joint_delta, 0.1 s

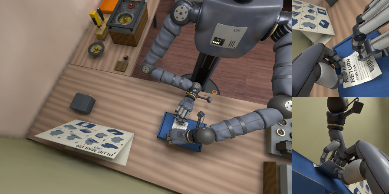R joints 38 28 -94 109 119 98 -85, 500 -86 119, 86 -19 -47, 47 -3 88, 11, tips 16 35 124, 21 60 125, 4 62 125, -12 57 120, -28 60 109. L joints 75 9 -90 64 96 -47 -37, 584 -94 91, 6 -1 -100, -13 99 -2, 17, tips 15 -33 123, 21 -63 124, 4 -67 125, -13 -68 121, -27 -70 109. Torso joints 723. Base. Camera 716 -125 929, -33 -23 -91, -33 94 -11

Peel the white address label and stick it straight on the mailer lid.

R501500501501502499499514t499488500i500504500m500503501r499507501l500507500 L497498498494500499496513t499509502i501492502m500499500l500500500 B500500500
